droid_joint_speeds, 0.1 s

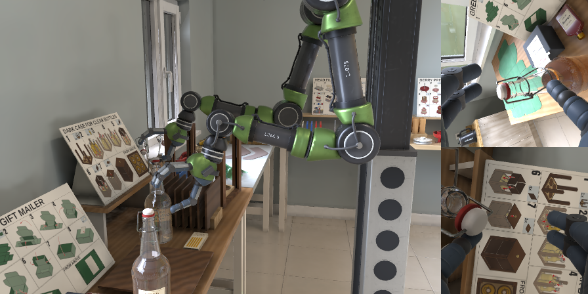R joints -8 10 95 5 -85 -15, 665 -95 1087, 80 34 -50, 46 20 87, 70, tips 0 -44 145, 12 43 146, -12 43 146. L joints 0 -19 122 -12 -86 35, 464 314 1069, 70 51 -50, -40 -30 -87, 70, tips 0 44 145, 12 -43 146, -12 -43 146. Torso joints 830. Base. Camera 133 1284 1414, 19 -96 -21, -98 -19 -1

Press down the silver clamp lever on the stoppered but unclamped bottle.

[-0.07, -0.03, 0.12, -0.02, -0.08, 0.08, 0.45, 0.000, 0.000, 0.000, 0.000, 0.000, 0.000, 0.000, 0.000, 0.000, 0.00, 0.00, 0.00, 0.00, 0.00, 0.00, 0.44, 0.000, 0.000, 0.000, 0.000, 0.000, 0.000, 0.000, 0.000, 0.000, 0.000, 0.000, 0.000, 0.00]
